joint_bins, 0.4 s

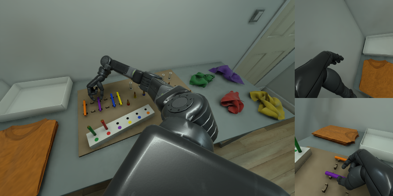R joints 54 43 -39 55 109 -90 -45, 505 -295 873, -40 41 -82, 59 80 12, 13, tips 15 27 125, 15 66 126, 6 44 74, -10 41 66, -22 39 59. L joints 122 17 -52 59 63 -115 33, 524 152 1372, 0 0 -100, -100 0 0, 96, tips 15 12 123, 21 -106 124, 4 -106 125, -13 -107 122, -28 -104 102. Torso joints 283. Base. Head -61 48. Camera 56 -70 1370, 29 -58 -76, -87 -49 4

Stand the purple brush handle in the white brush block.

130 125 127 120 126 127 126 35 128 128 128 128 128 128 128 128 128 128 128 128 128 128 128 128 128 128 128 128 128 128 255 128 128 128 128 128 128 128 128 128 128 128 128 128 128 128 128 128 128 128 128 128
